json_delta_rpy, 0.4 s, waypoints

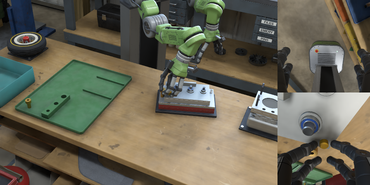R 567 -348 95, -8 -38 -92, 97 -24 2, 24, tips 18 -19 146, 18 21 146, -18 13 147, -18 -12 147. L 386 46 54, 0 0 -100, 0 -100 0, 126, tips 18 74 147, 18 -74 147, -18 -74 147, -18 74 147. Base. Camera 1514 -1118 984, -67 45 -60, 54 84 2

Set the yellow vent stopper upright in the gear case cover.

{"right": {"position": {"x": -0.2, "y": -0.2, "z": -0.6}, "grip": 0.21, "thumb": {"thumb_x": -0.1, "thumb_y": -3.3, "thumb_z": 1.0}, "index": {"index_x": 0.0, "index_y": -2.4, "index_z": 0.0}, "middle": {"middle_x": 0.0, "middle_y": 4.2, "middle_z": -0.4}, "ring": {"ring_x": 0.0, "ring_y": -4.9, "ring_z": -0.4}}, "left": {"position": {"x": 0.1, "y": -0.1, "z": -0.1}, "rotation": {"roll": 0.1, "pitch": 0.1, "yaw": 0.0}}}
